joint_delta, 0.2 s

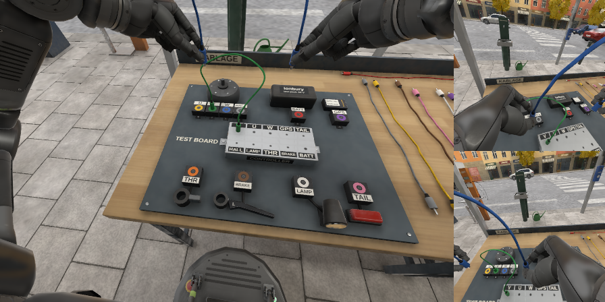R joints 125 50 -83 122 77 -68 109, 485 -75 257, 17 64 -75, 96 -26 0, 1, tips 14 36 124, 16 59 126, 7 44 64, -10 42 57, -22 41 52. L joints 90 49 -45 116 78 -79 81, 500 112 246, 5 -67 -74, -100 -7 0, 1, tips 14 -37 124, 15 -60 126, 7 -45 64, -10 -43 57, -22 -41 52. Torso joints 187. Base. Camera 149 10 418, 57 9 -82, 12 -99 -2

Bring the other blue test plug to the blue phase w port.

R486483461558416469623499t501509497i502492498m500500500r500500501l500500500 L409552501534475571470499t501492498i501508498m500501502r500500501l500500500 B500500500
